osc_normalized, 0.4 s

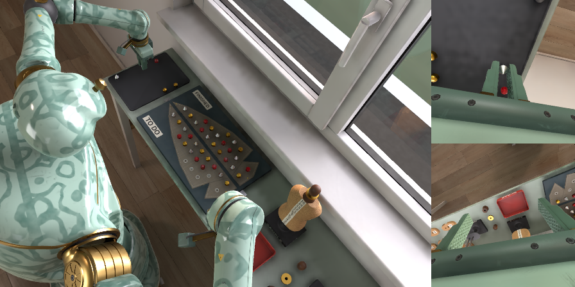R 342 -297 1094, 0 0 -100, 0 100 0, 110. L 417 509 827, -1 1 -100, -18 98 1, 15. Base. Camera 202 -416 1847, 27 42 -87, 90 -44 7

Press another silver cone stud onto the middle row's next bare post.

[0.000, 0.000, 0.000, 0.000, 0.000, 0.000, -1.00, 0.034, -0.439, 0.124, 0.001, -0.004, 0.002, 0.99, 0.000, 0.000, 0.000]
